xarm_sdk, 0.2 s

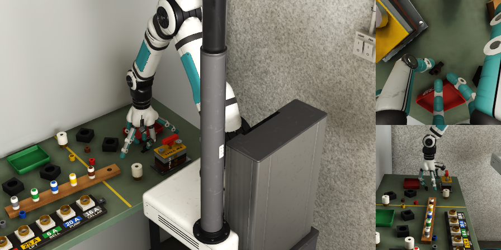R 528 -100 45, 0 1 -100, 99 -10 0, 33, tips 0 -25 146, 113 -37 129, 15 20 146, -14 20 146, -112 -37 129. Base. Camera -748 928 1250, 59 -57 -57, -70 -71 -1
arm.set_servo_cartesian([528.2, -100.3, 45.2, -179.7, -0.5, 84.3])
arm.set_gripper_position(180)
arm.move_thumb(0.0, -25.0, 146.3)
arm.move_index(112.8, -36.8, 129.1)
arm.move_middle(14.6, 19.9, 146.2)
arm.move_ring(-14.2, 20.0, 146.1)
arm.move_little(-112.4, -36.6, 129.3)
base.move(0.0, 0.0, 0.0)

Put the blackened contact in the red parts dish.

arm.set_servo_cartesian([530.7, -105.8, 35.3, -180.0, -0.2, 84.3])
arm.move_thumb(0.0, -24.9, 145.9)
arm.move_index(112.4, -36.1, 129.1)
arm.move_middle(14.8, 19.9, 146.3)
arm.move_ring(-14.2, 19.9, 146.1)
arm.move_little(-112.7, -36.7, 129.0)
